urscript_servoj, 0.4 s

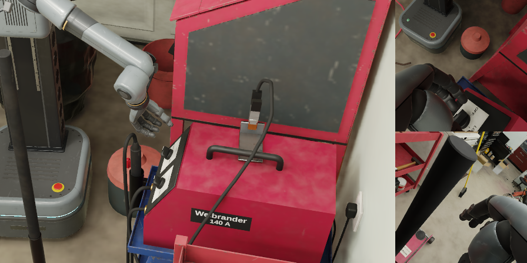R joints 102 35 -55 73 -113 96 -125, 585 60 1146, 0 0 -100, 100 0 0, 96, tips 17 -13 122, 29 106 124, 6 107 125, -18 107 121. L joints 121 13 136 97 40 60 7, 469 519 912, 3 73 -68, 48 59 65, 41, tips 17 -18 124, 26 -76 125, 6 -76 125, -15 -76 121. Torso joints 561. Camera 1878 532 2215, -73 5 -68, 1 100 6
servoj([1.7815, 0.6098, -0.9525, 1.2738, -1.9674, 1.6790, -2.1802]) # right
rq_move(0) # right
set_thumb([0.017, -0.013, 0.122]) # right
set_index([0.029, 0.106, 0.124]) # right
set_middle([0.006, 0.107, 0.125]) # right
set_ring([-0.018, 0.107, 0.121]) # right
servoj([2.1079, 0.2199, 2.3739, 1.6972, 0.7045, 1.0441, 0.1257]) # left
rq_move(145) # left
set_thumb([0.017, -0.018, 0.124]) # left
set_index([0.026, -0.076, 0.125]) # left
set_middle([0.006, -0.076, 0.125]) # left
set_ring([-0.015, -0.076, 0.121]) # left
set_torso([0.561])

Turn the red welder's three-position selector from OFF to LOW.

servoj([1.7823, 0.6099, -0.9520, 1.2722, -1.9671, 1.6791, -2.1812]) # right
servoj([2.2123, 0.2375, 2.4394, 1.9289, 1.0026, 0.9219, -0.1242]) # left
rq_move(144) # left
set_thumb([0.017, -0.017, 0.124]) # left
set_index([0.026, -0.075, 0.125]) # left
set_ring([-0.016, -0.076, 0.121]) # left
